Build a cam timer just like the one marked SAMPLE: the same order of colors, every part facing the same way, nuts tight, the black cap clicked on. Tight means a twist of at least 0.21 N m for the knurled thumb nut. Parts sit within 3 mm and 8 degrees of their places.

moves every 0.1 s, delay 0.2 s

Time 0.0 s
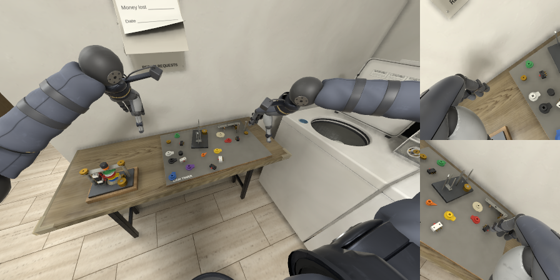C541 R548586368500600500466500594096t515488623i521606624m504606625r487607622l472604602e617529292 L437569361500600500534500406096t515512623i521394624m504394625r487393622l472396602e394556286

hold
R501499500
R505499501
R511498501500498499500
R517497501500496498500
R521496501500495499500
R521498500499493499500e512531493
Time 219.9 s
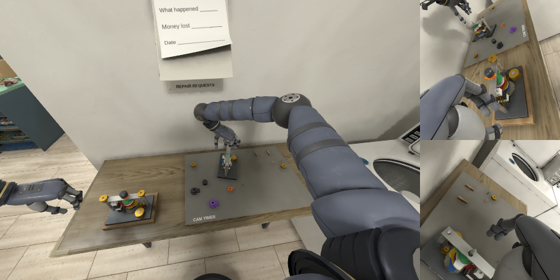C541 R516620384501600499600499506074t516505625i524592626m506594625r490540566l478539559e553549340 L383618307506600503415507448018t515470624i524437626m506437625r490460566l479461560e360564218

R470513500500471501500t500512500i500490500m500488500
R470517500500471501500t500503500i500488500m500489500
R470522500500470501500t500502500i500490500m500495500
R470526500501470501500t500502500i500495500m500496500
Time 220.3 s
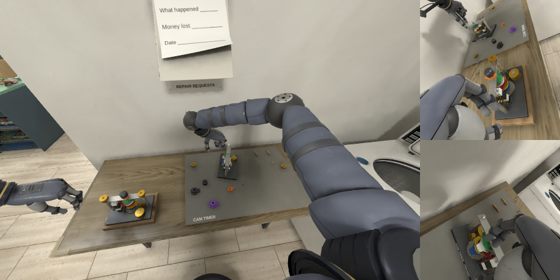C541 R502625384501600499587499550046t515519624i524581625m506578625r490540566l478539559e548549340 L383618307506600503415507448018t515470624i524437626m506437625r490460566l479461560e360564218

R470527500501471501500i500497500
R470528500500471501500t500501500
R470528501500470501500t501507499i500495499m500496499r500500499l500500499e491512500
R470527500500471501500t500502500i500499500m500499500r500501500l501500500e490512499
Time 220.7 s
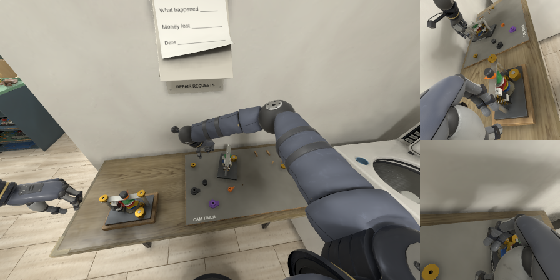C541 R488636384501600500555500583038t515520624i524573625m506573625r490540566l478539559e545554340 L383619307506600503415507448018t515470624i524437626m506437625r490460566l479461560e360564218

R474524500500475501500t500499500i500501500m500501500r500500501e492511499
R480519500500480501500r500500501l500500501
R489510500500489501500t500499500
hold
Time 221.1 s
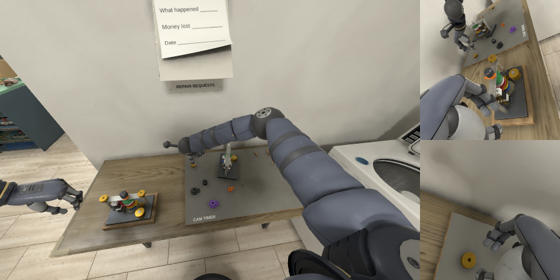C541 R476647384501600499517500599035t515522624i524572625m506572625r490540566l479539559e540559340 L383619307506600503415507448018t515470624i524437626m506437625r490460566l479461560e360564218

R501500501501500501500
hold
hold
R500508500
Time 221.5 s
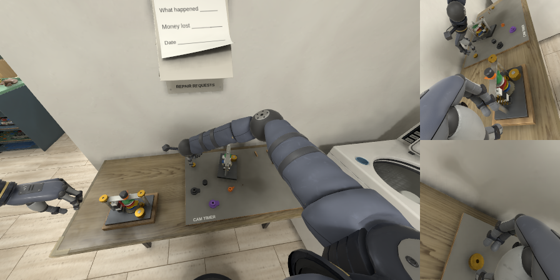C541 R474649384500600500511500599036t515521624i524572625m506572625r490540566l478539560e539561340 L383618307506600503415507448018t515470624i524437626m506437625r490460566l479461560e360564218

R500516499
R501518499
R501514499
R500510500
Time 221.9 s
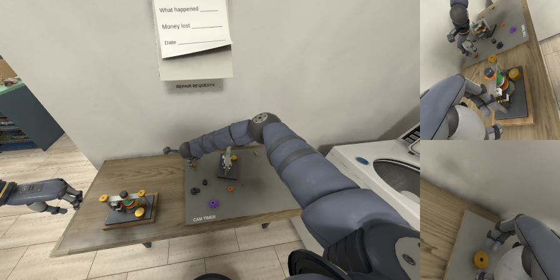C541 R474653384500600500511500599036t515521624i524572625m506572625r490540566l478539560e539563340 L383618307506600503415507448018t515470624i524437626m506437625r490460566l479461560e360564218

R499507500500500501500
hold
hold
R501500500
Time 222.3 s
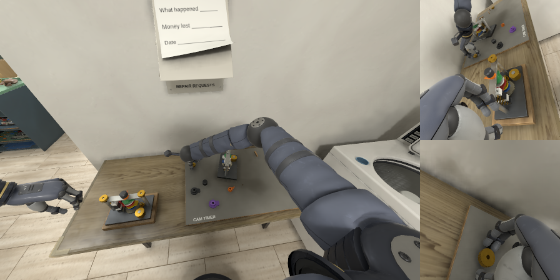C541 R474657384499600500511500599036t515521624i524572625m506572625r490540566l478539560e538567339 L383618307506600503415507448018t515470624i524437626m506437625r490460566l479461560e360564218

hold
Rt500504500i500496500m500496500
hold
Rt500504500i500496500m500495500
Rt500503500i500496500m500495500
Rt500503500i500496500m500495500
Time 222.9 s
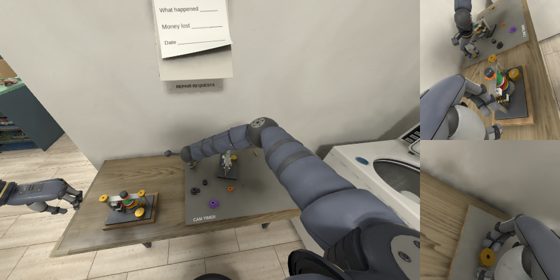C541 R474658384499600500511500599029t515525624i524569625m506569625r490540566l478539560e538567339 L383618307506600503415507448018t515470624i524437626m506437625r490460566l479461560e360564218

Rt500503500i500495500m500495500
Rt500499500i499500500m500499500
Rt500504499i500499499m500499499r500500499l501500499
Rt500509498i500497499m500497498r500500497l501500497
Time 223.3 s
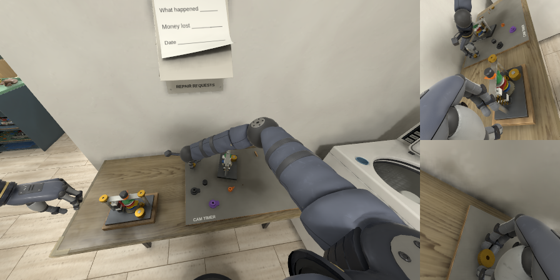C541 R474657384499600500511500599023t515526624i524565626m506564626r490540566l478539560e538567339 L383618307506600503415507448018t515470624i524437626m506437625r490460566l479461560e360564218

Rt501512497i500495499m500496498
Rt501510498i499495499r500500497l501500497
R500499500t501510498i499494499m500494499r500500497l501500497
R500498500r500500497
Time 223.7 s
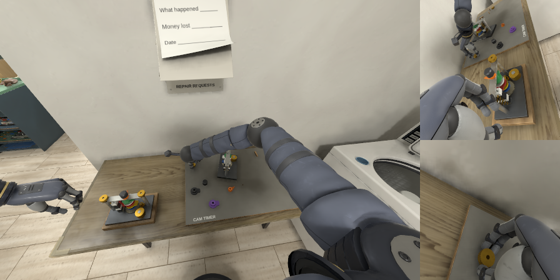C541 R474658384499600500511500599021t515528624i524565625m506564625r490540563l479539557e538567339 L383618307506600503415507448018t515470624i524437626m506437625r490460566l479461560e360564218

R500493500m500494498r500500497l500500498
R502487501500498500500r500500497l500500498
R513480504500488500500e522481504
R526474508500478500500t500511497m500496498r500501498l500501498e541473504
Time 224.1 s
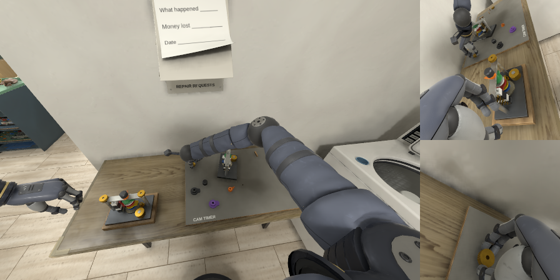C541 R474656384499600500511500599021t516528624i524564625m506563625r490540560l479539554e539566339 L383618307506600503415507448018t515470624i524437626m506437625r490460566l479461560e360564218

R534470511499472500500
R536470511499469500500e559482495
R536470511500469500500r499501499l500501499
R534471512500470500500
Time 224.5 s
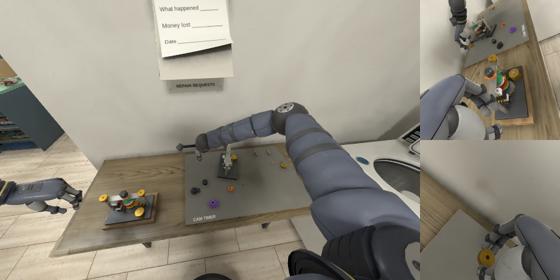C541 R486644388500600500476500597021t516528624i524564626m507564625r491541557l479540552e554556340 L383618307506600503415507448018t515470624i524437626m506437625r490460566l479461560e360564218

R529476510499473500500
R525480509500477501500r500502499l500501500
R523482509500479501500e525503491
R524485509500479500500e524518492
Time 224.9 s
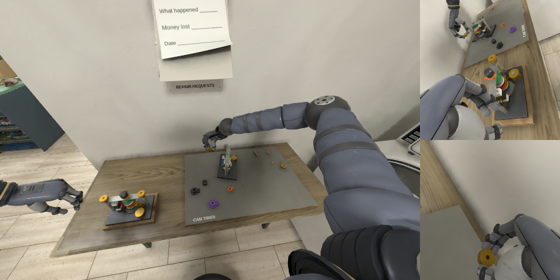C541 R500633392500600499438501578021t515528624i524564626m507564625r490541557l478541551e574549336 L383619307506600503415507448018t515470624i524437626m506437625r490460566l479461560e360564218

R525489508500478499500e522527492
R527491509500476500500e516529493 Le500500500
R530494510500473500500e507526497
R532499510500471500500e499520499
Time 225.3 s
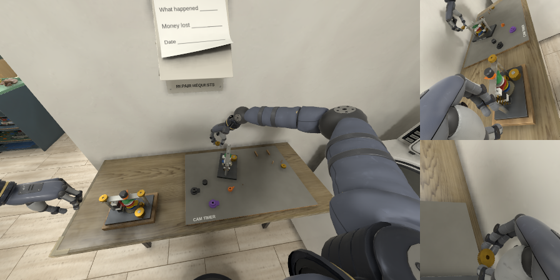C541 R510626396500600499416501554021t515528624i524564626m507564625r490543556l478542551e585554332 L383618307506600503415507448018t515470624i524437626m506437625r490460566l479461560e360564218

R530506510500472500500
R523510508500478500500
R511507504500488500500
R503501501
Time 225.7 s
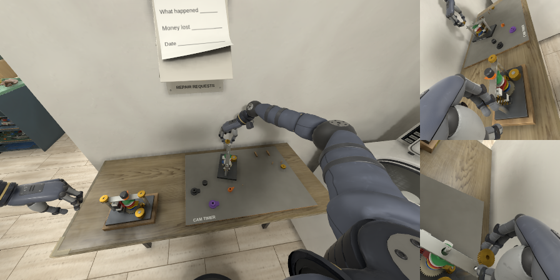C541 R524628400500600499401500516021t515528624i524564626m507564625r490543556l478542551e585565331 L383619307506600503415507448018t515470624i524437626m506437625r490460566l479461560e360564218

hold
hold
hold
R500501501
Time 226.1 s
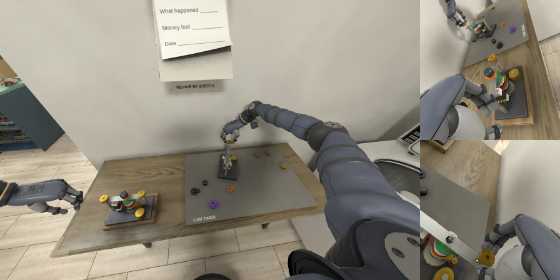C541 R526629401500600499400500509021t515528624i524564626m507564625r490543556l478542551e582567332 L383619307506600503415507448018t515470624i524437626m506437625r490460566l479461560e360564218

R499502501500500499500
R499504500
R499505499
R500505499
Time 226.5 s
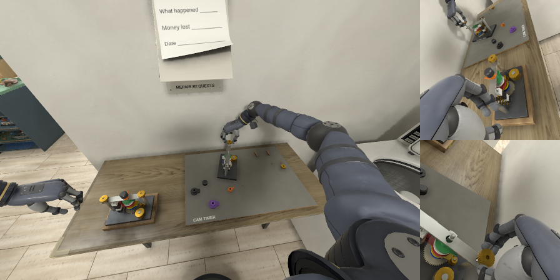C541 R525629401501600499400501509021t515528624i524564626m507564625r490543556l478542551e582567332 L383619307506600503415507448018t515470624i524437626m506437625r490460566l479461560e360564218

R500505500
R500506500
R500506500
R500503500
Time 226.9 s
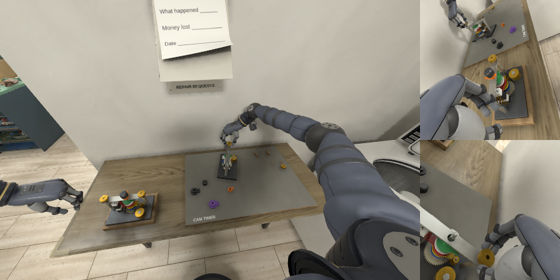C541 R525632401501600499400501509021t515528624i524564626m507564625r490543556l478542551e581568333 L383619307506600503415507448018t515470624i524437626m506437625r490460566l479461560e360564218

hold
hold
R501501500500518500500
R501501500500536500500e530486487
R501500499500538500500
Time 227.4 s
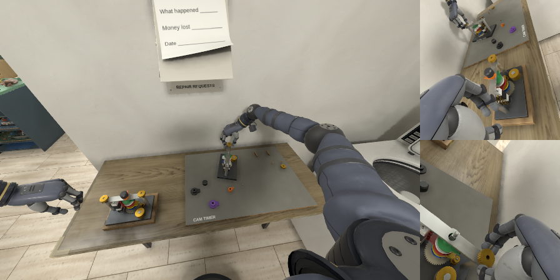C541 R525633401501600499400501509021t515528624i524564626m507564625r490543556l478542551e581569333 L383619307506600503415507448018t515470624i524437626m506437625r490460566l479461560e360564218

R501500499500533500500e515479493
R501501500500530500500t502510498
R500501500500529500500
R500501499500528500500
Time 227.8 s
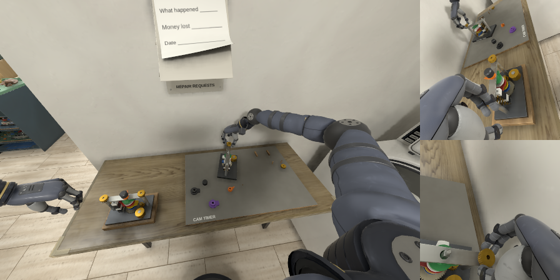C541 R525633401501600499419501558021t514529624i524564626m507565625r490543556l478542551e591561329 L383618307506600503415507448018t515470624i524437626m506437625r490460566l479461560e360564218

R500501499500528500500e500496500
R500501499499528500500e501508500
R500501499499533500500e498517501 Le500500500
R500501499500541500500
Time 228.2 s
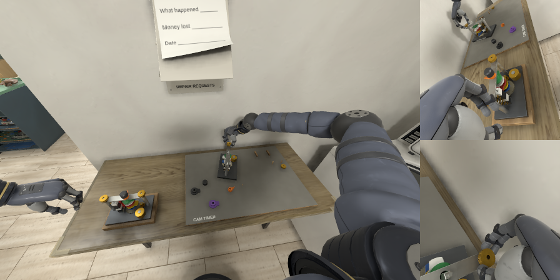C541 R525632401500600499451501587021t515529624i524564626m507565625r490543556l478542551e592556328 L383618307506600503415507448018t515470624i524437626m506437625r490460566l479461560e360564218

R500501499500547500500
R500501500500550499500
R500501500500551499500
R500501500499551499500
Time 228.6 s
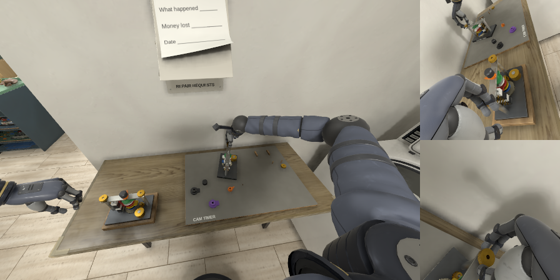C541 R525632401498600499508501600021t515529624i524565626m507565625r490543556l478542551e587560330 L383618307506600503415507448018t515470624i524437626m506437625r490460566l479461560e360563218

R500501500499551500500e455508514
R500501500499551500500t503510497e452504512
R499501499499542499500
R499500499499521499500
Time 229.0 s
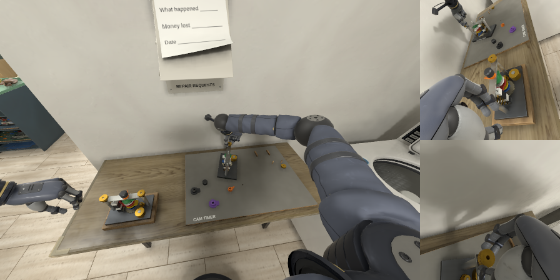C541 R525632401498600501575501566021t515528624i524564625m507564625r490543556l478542551e571564337 L383618307506600503415507448018t515470624i524437626m506437625r490460566l479461560e360564218

R500501499499506500500
hold
R500500499
R499500500499499500500t501506499i499497499m500498500
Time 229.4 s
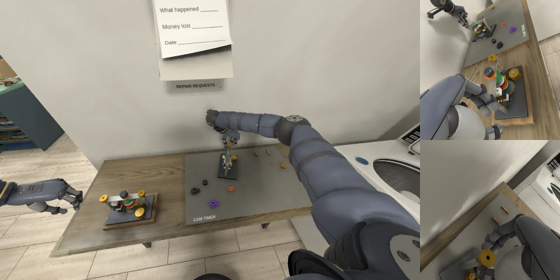C541 R526633401499600502594500534021t515528624i524564625m507564625r490543556l478542551e560566339 L383619307506600503415507448018t515470624i524437626m506437625r490460566l479461560e360564218

R498500500498498499500t499501500i500499500m499500500
R498499500499497499500t499499500i500501500m500501500
R499499500500496500500t500497500i500502500m500503500
R500500500500487500500t500496500i500503500m501503500
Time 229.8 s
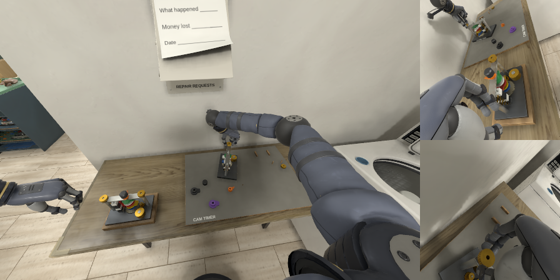C541 R525633401500600500594500535022t516528624i524565626m506564625r490543556l478542551e560566339 L383618307506600503415507448018t515470624i524437626m506437625r490460566l479461560e360564218

R500500499499469500500t500496500i500506500m500505500r500499502l500499501e529491495
R501500499499455500500i500504500r500497503l501498503
R502500498500451500500r500498506l501497504e546490487
R502500498500450501500r500499504l501499505
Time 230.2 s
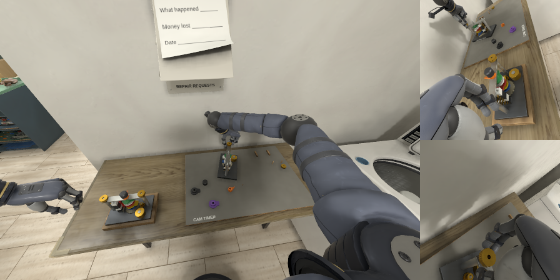C541 R525632401500600499582500557030t516524624i524569626m507569625r490543556l478542551e566564338 L383619307506600503415507448018t515470624i524437626m506437625r490460566l479461560e360564218

R501500499500450501500r500500503
R500500500500452501500r500500502l500500503e535495483
R500500500500455501500r500500502
R501499500500459501500r500500502l500500502e517493491
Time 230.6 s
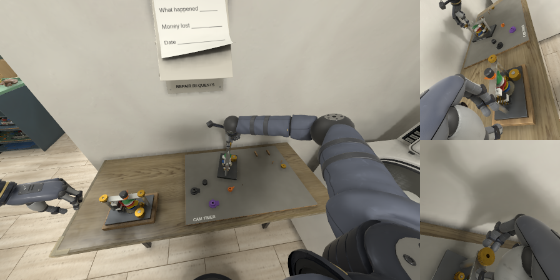C541 R525632400501600499519501598033t515523624i524571626m506571625r490540562l479539557e584561332 L383618307506600503415507448018t515470624i524437626m506437625r490460566l479461560e360564218

R502501501500464501500r500500502
R501499502500468501500r500500502
R501500501500471500500
R501499501500471500500
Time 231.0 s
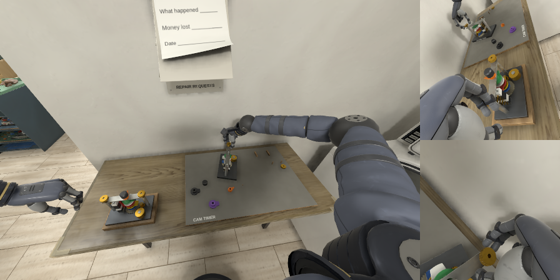C541 R525633400501600499457501590033t515523624i524571626m506571625r490540565l478539559e592559328 L383619307506600503415507448018t515470624i524437626m506437625r490460566l479461560e360564218

R501500501500471501500
R500500501501470501500e496524500
R499500501501468500500e489530503
R501500501500463500500e477526510
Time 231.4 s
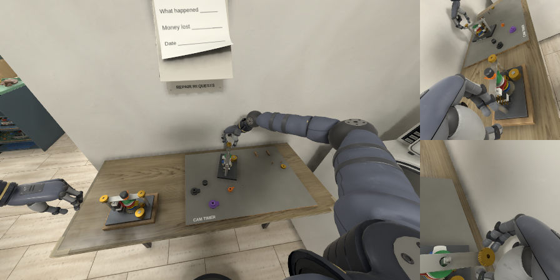C541 R526633401501600499422501563033t515523624i524571626m506571625r490540566l478539560e592562327 L383619307506600503415507448018t515470624i524437626m506437625r490460566l479461560e360564218

R500500501500459500500
R499501499500472500500
R499500499500489500500
hold
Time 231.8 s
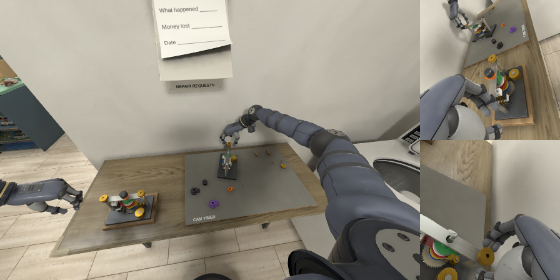C541 R526632401500600500401500513033t515523624i524571626m506571625r490540566l479539560e583573331 L383618307506600503415507448018t515470624i524437626m506437625r490460566l479461560e360564218

hold
hold
hold
R500500501
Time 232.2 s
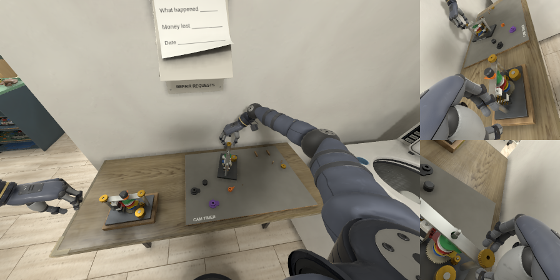C541 R525632401500600500400500503033t515523624i524571626m506571625r490540566l479539560e580573332 L383618307506600503415507448018t515470624i524437626m506437625r490460566l479461560e360564218

R500500501
hold
hold
Rt500504500i500493500m500495500
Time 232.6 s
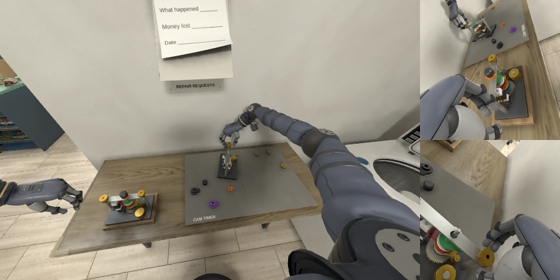C541 R526632401500600500400500503033t515523624i524571626m506571625r490540566l479539560e580573332 L383618307506600503415507448018t515470624i524437626m506437625r490460566l479461560e360564218

hold
Rt499504500i500493500m500495500
Rt499504500i500498499m500495500
hold
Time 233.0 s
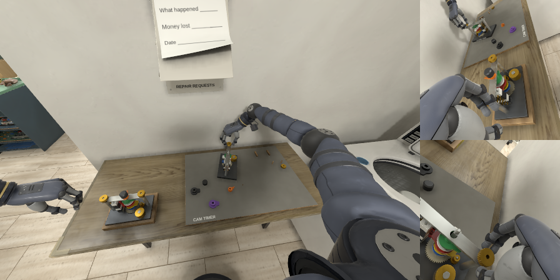C541 R526632401500600500400500503025t516526624i524566626m506567625r490540566l478539560e580573332 L383618307506600503415507448018t515470624i524437626m506437625r490460566l479461560e360564218

Rt500501500i499496499m500499499
Rt501506498i499493499m500497498r500500499l500500499
Rt501509498i499492499m500495498r500500497l501500497
R501500500500509500500t501509498
R502500500500527500500t501509498i499492498r500500497l501501497
R502500499500539500500t501510498r500500497
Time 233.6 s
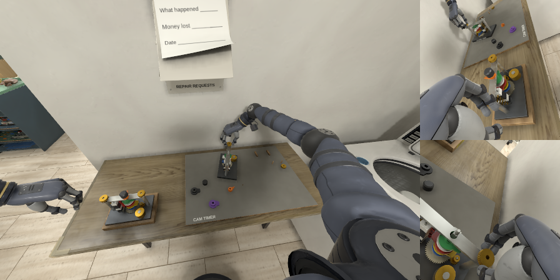C541 R526632401500600500400500503021t515528624i524564626m506564625r490540565l479539558e580573332 L383618307506600503415507448018t515470624i524437626m506437625r490460566l479461560e360564218

R502500498500539500500t501511497m499495498r500500497l500500498
R502500499500535500500t502511497i498492497r500500497l500500498
R501500499500534500500m500493497l500500498
R500500499500533500500t503509498r500501497l500501498
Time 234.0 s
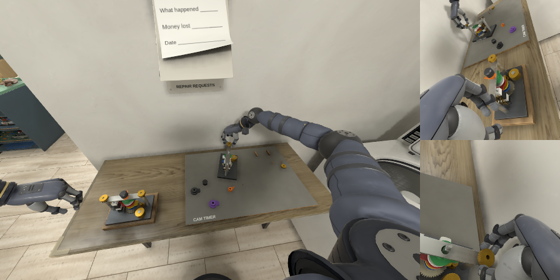C541 R526632401501600500413501550020t514529624i525564626m506565625r490540561l479540555e591570327 L383618307506600503415507448018t515470624i524437626m506437625r490460566l479461560e360564218

R500500498500533500500t503510498i498491498l500501498
R500500498500534500500t503512497i498490498l500501498
R500500498500538500500r499501499
R500500499500543500500t503511497l500501499
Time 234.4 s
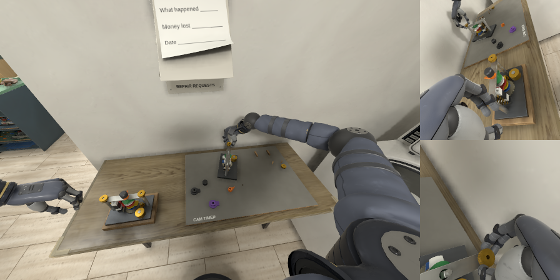C541 R526632401500600499449501586020t514529624i525564626m506564625r490541558l479541552e595567325 L383619307506600503415507448018t515470624i524437626m506437625r490460566l479461560e360564218

R499500499500546499500t503510497i498491497r500501499
R499500499500549499500t503509497m499494498r500501499e467504517
R499500499500552499500i498492497r500501499
R499500500500552499500t503509498
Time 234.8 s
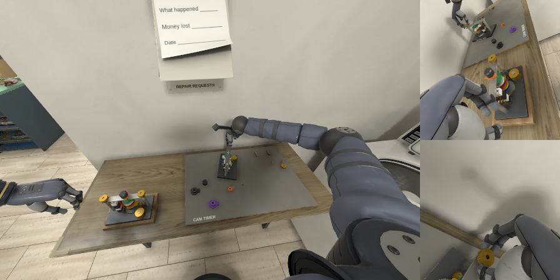C541 R525632401499600499509501600020t515529624i525564626m507564625r490542556l478542551e588569329 L383618307506600503415507448018t515470624i524437626m506437625r490460566l479461560e360564218

R499500500500552499500t502512497i498491497
R499499499499552499500t503514497e449506512
R498500499499538499500t503514496i498492498
R498500499500517499500
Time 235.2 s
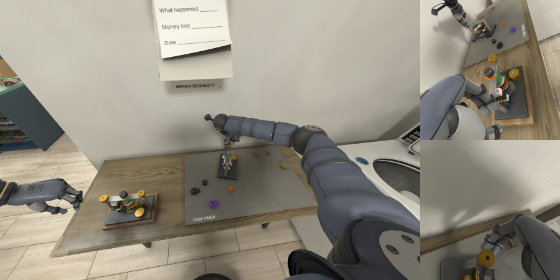C541 R525633401499600501577501564020t515528624i524563625m506563625r490543556l478542551e570572336 L383618307506600503415507448018t515470624i524437626m506437625r490460566l479461560e360564218

hold
hold
hold
hold
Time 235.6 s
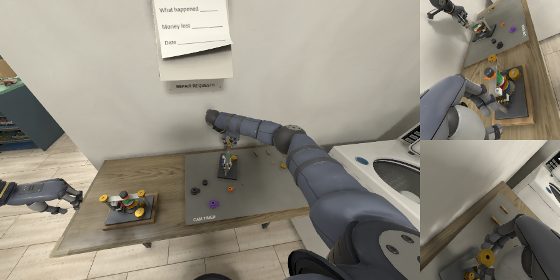C541 R525633401500600501594500533020t515529624i524564626m506564625r490543556l478542551e560573338 L383618307506600503415507448018t515470624i524437626m506437625r490460566l479461560e360564218

Rt501512497i498489497
R499499499
hold
hold
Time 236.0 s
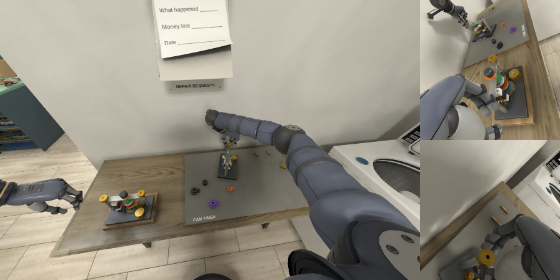C541 R525633401500600501594500533020t515529624i524564626m506564625r490543556l478542551e560573338 L383618307506600503415507448018t515470624i524437626m506437625r490460566l479461560e360564218

Rt501511497i498490497
R498499499500498500500t501505499i499495499m500497499
R498499499500497500500t500499500i500501500m500501500
R499499499500496500500t500498500i500501500m500502500
R499499499500493500500t500497500i500502500m500502500
